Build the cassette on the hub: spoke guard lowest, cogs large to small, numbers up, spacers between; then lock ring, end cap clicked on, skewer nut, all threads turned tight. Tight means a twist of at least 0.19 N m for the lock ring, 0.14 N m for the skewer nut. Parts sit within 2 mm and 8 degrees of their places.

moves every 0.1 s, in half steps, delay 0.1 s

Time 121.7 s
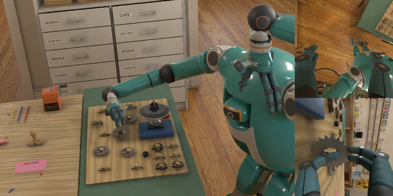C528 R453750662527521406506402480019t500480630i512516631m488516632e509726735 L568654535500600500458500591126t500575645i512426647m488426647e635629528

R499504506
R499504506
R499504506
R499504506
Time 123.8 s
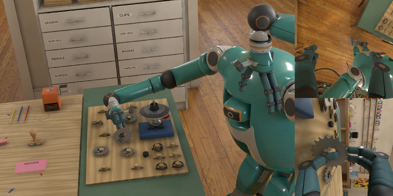C528 R455750655527512405503401488019t500480630i512515630m488515631e510732731 L568654535500600500458500591126t500575645i512426647m488426647e635629528

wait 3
R500506502t500502499i500498499m500497499
Rt500499500i500499500m500499500
Rt500498500i500501500m500501500
R499504506t500497500i500502500m500502500
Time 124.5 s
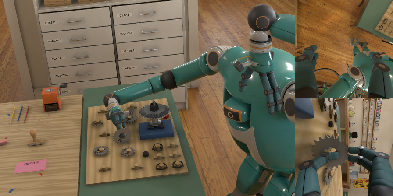C528 R455750655527511405503401489020t500480630i512517631m488516631e510732731 L568654535500600500458500591126t500575645i512426647m488426647e635630528

R498504508
R496502509t500499500
R496500507m500500499
R498500508t500501500
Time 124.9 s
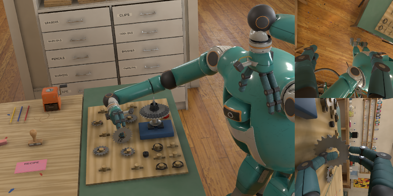C528 R454751657527512405503401489025t500478630i512519631m488519632e510732731 L568654535500600500458500591126t500575645i512426647m488426647e635630528

R498500508
R498500508
R498500508i500499499
R496500507
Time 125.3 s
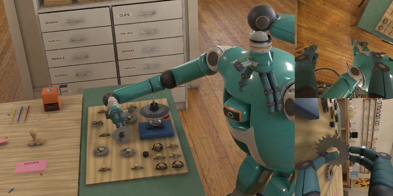C528 R454750659527512405503401489024t500478630i512519631m488519631e510732731 L568654535500600500458500591126t500575645i512426647m488426647e635630528

R497500505
R499500506
R498500508
R498502508
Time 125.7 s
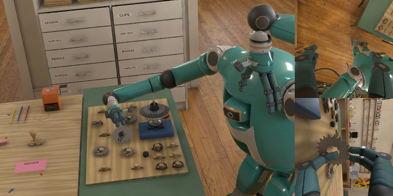C528 R454750660527512405503401489023t500479630i512519631m488519631e510731731 L568654535500600500458500591126t500575645i512426647m488426647e635630528

R499502506
R499502506
R496502507
R496502507
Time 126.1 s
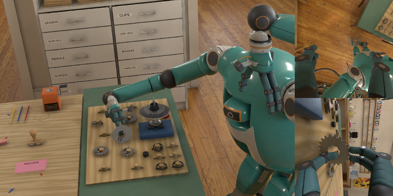C528 R453751662527512405503401489024t500479630i512519631m488519631e510731731 L568654535500600500458500591126t500575645i512426647m488426647e635630528

R499502506
Ri500499500
Rm500499500
hold
hold
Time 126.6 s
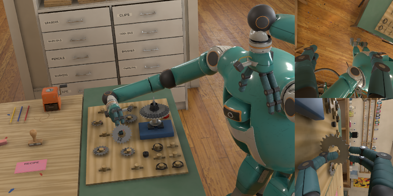C528 R453751663527512405503401489024t500479630i512519631m488519631e509731731 L568654535500600500458500591126t500575645i512426647m488426647e635630528

R499502506504500501500
R495502513509500504500
R494504517513500505500
R494504519513500505500
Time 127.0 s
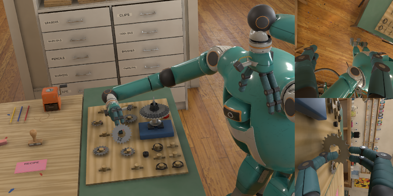C528 R452751665527517405505401484024t500479630i512519631m488519631e509730732 L568654535500600500458500591126t500575645i512426647m488426647e635630528

R494502519516500503500
R494500519518500504500
R498504512519500506500i500501500m500501500
R499510506523500507500i500501500
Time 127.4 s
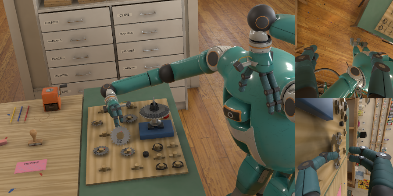C528 R451752669526529408508404472023t500478630i512518631m488518631e509725735 L568654535500600500458500591126t500575645i512426647m488426647e635630528

R499514506529500508500
R497514505532500511500t500501500
R499518504534500511500
R499520504535500509500e493462513
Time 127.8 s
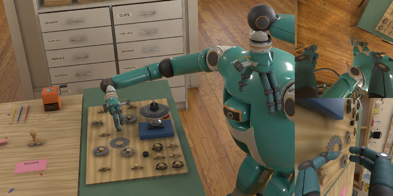C528 R451756670523551417514414451023t500479630i512519631m488519631e509720738 L568654535500600500458500591126t500575645i512426647m488426647e635630528

R499518504535500509500
R500518502535500509500
R500520500537498510500
R498518500534498511500
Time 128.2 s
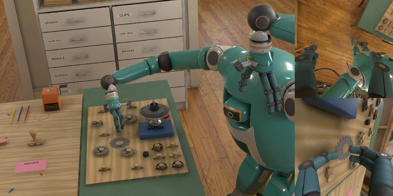C528 R451761671519573434519431430023t500479630i512519631m488519631e507712740 L568654535500600500458500591126t500575645i512426647m488426647e635629528

R498516500532500511500
R500514502531500509500
R498508510523500507500
R496506518515500505500
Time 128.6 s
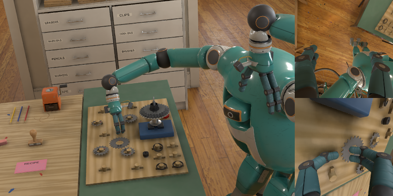C528 R450765672513588454524452416023t500480630i512519631m488519631e505708739 L568654535500600500458500591126t500575645i512426647m488426647e635629528

R493504523510500502500
R493500523506500501500
R494498521504500501500
R494494519504500501500t500496500i500504500m500504500
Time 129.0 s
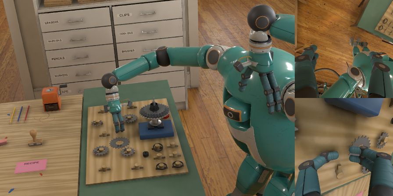C528 R449765677511591460525458413023t500480630i512519631m488519631e505706740 L568654535500600500458500591126t500575645i512426647m488426647e635629528

R498486510504498503500t500491500i500509500m500509499
R503478496505492503500
R508480483511484506500
R512484474514476509500m500502500
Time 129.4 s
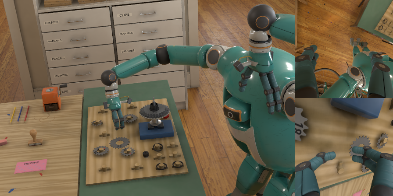C528 R449762678511593464529462412038t500472630i512527631m488527630e505703740 L568654535500600500458500591126t500575645i512426647m488426647e635629528

R515490468518470510500
R517494467522468513500
R518498465522468513500
R518502465522468513500
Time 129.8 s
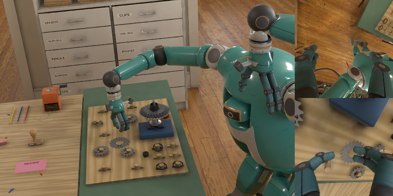C528 R452760672508598481552479417040t500471630i512528631m488528630e501702736 L568654535500600500458500591126t500575645i512426647m488426647e635629528

R517504469520470512500
R514502472516474510500
R510502482511482506500
R506502489507488504500
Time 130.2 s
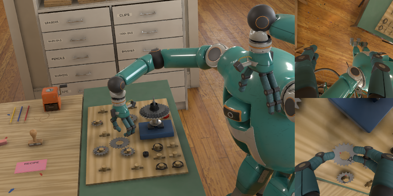C528 R455761665503600496569495428040t500471630i512528631m488528630e496704730 L568654535500600500458500591126t500575645i512426647m488426647e635629528

hold
hold
hold
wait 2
R503504486500476500500
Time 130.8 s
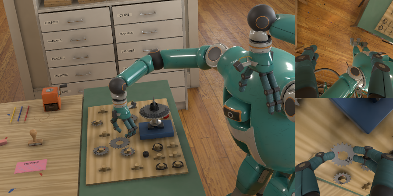C528 R456761665502600498572497430040t500471630i512528631m488528630e495704728 L568654535500600500458500591126t500575645i512426647m488426647e635629528

R506510473500450500500
R507516469500436500500
R506520473500436502500
R504518482500458502500
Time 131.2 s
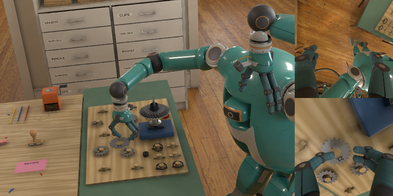C528 R457764659502600499592497462040t500471630i512528631m488528630e494706724 L568654535500600500458500591126t500575645i512426647m488426647e635629528

R501514494500484500500
hold
R500504500
hold
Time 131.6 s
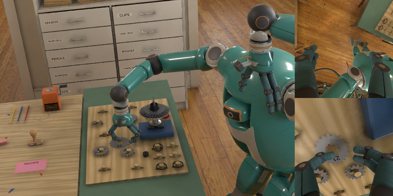C528 R457766658502600499597498474040t500471630i512528631m488528630e493707723 L568654535500600500458500591126t500575645i512426647m488426647e635629528

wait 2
R500504500
R500508500
R500510500
R500510500
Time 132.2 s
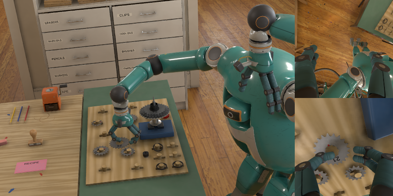C528 R457767658502600499597498474040t500471630i512528631m488528630e493708723 L568654535500600500458500591126t500575645i512426647m488426647e635629528

R500510500
R500510500
R502510500
R500500500
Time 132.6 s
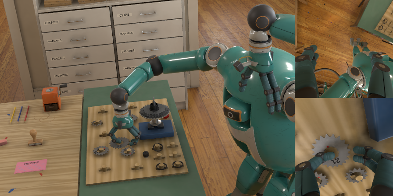C528 R457769658502600499597498474040t500471629i512528631m488528630e493709722 L568654535500600500458500591126t500575645i512426647m488426647e635629528

hold
R500500500
hold
hold
hold
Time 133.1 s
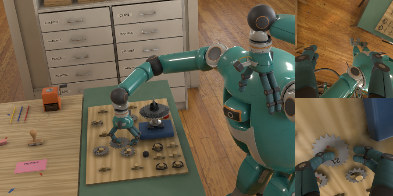C528 R457769658502600499597498474040t500471629i512528631m488528630e493709722 L568654535500600500458500591126t500575645i512426647m488426647e635629528

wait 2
R502502500
hold
Rt500505500i500497500m500497500
Rt500507500i500495500m500495500
R500502500t500506500i500495500
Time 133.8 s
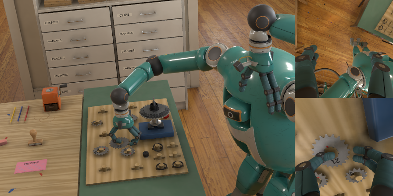C528 R457769658502600499597498474037t500473629i512527631m488527630e493709722 L568654535500600500458500591126t500575645i512426647m488426647e635629528

Ri500495500m500495500
Ri500495500m500495500
Ri500495500m500495500
Rt500502500i500495500m500495500
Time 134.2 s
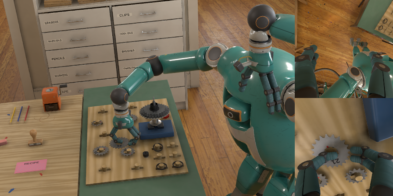C528 R457769658502600499597498474027t500477629i512521631m488521630e493709722 L568654535500600500458500591126t500575645i512426647m488426647e635629528

Rt500503500i500495500m500495500
Rt500503500i500495500m500495500
Rt500504500i500495500m500495500
Rt500500499i500499499m500499499
Rt500503498i500497498m500498498
Rt500506497i500495497m500496497
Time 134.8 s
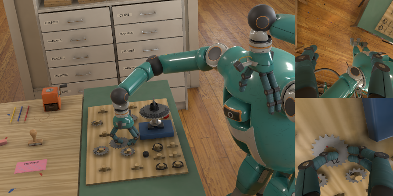C528 R457769658502600499597498474020t500479630i512516631m488516631e493709722 L568654535500600500458500591126t500575645i512426647m488426647e635629528

hold
Rt500507497i500494497m500494497
R500502500
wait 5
R500504500
hold
hold
R500502500
R500498500
R500496500
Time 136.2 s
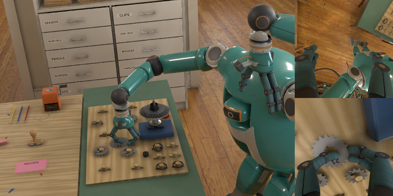C528 R457769658502600499597498474021t500479629i512517631m488516630e493709722 L568654535500600500458500591126t500575645i512426647m488426647e635629528

R500494500
R500490500
R498488500
R498486500
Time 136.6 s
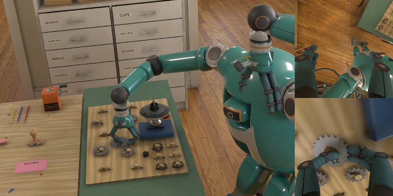C528 R458768658502600499597498474020t500479629i512516631m488516630e493708723 L568654535500600500458500591126t500575645i512426647m488426647e635629528

R500488500
R500492500
hold
hold
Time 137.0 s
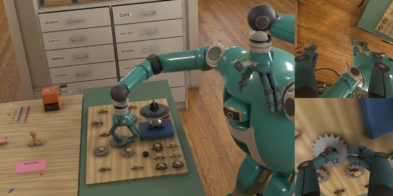C528 R457766658502600499597498474020t500479630i512516631m488516630e493707723 L568654535500600500458500591126t500575645i512426647m488426647e635629528

hold
R500488502
R494476507500496500500
R477476524500486500500
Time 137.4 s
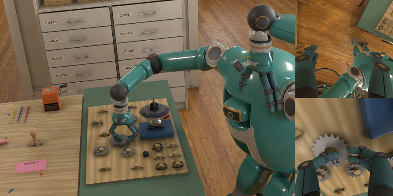C528 R457764658502600499597498474020t500479630i512516631m488516630e493707723 L568654535500600500458500591126t500575645i512426647m488426647e635629528

R458484544500474502500
R442490563500464502500
R436498570502460502500m500495499
R447506558502466502500
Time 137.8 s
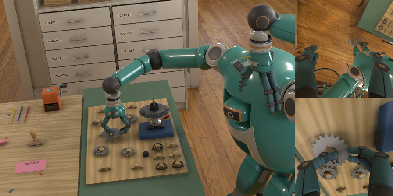C528 R447761669502600500600498496020t500479630i512516631m488516630e494703726 L568654535500600500458500591126t500575645i512426647m488426647e635629528

R465510540500478502500
R481510523500490502500
R492510509
hold
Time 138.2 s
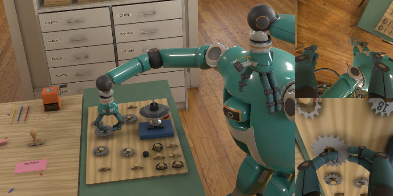C528 R440763677501600500599499510020t500479630i512516631m488516631e494702727 L568654535500600500458500591126t500575645i512426647m488426647e635629528

R500502500
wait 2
R500500500
R500502500
R500506500
R500506500
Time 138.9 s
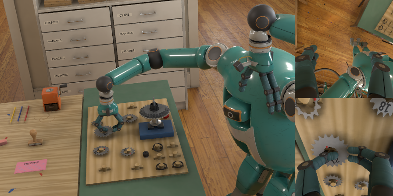C528 R440763677500600500600500510020t500479630i512516631m488516631e495703727 L568654535500600500458500591126t500575645i512426647m488426647e635629528

R500506500
R500508500
R500500500
hold
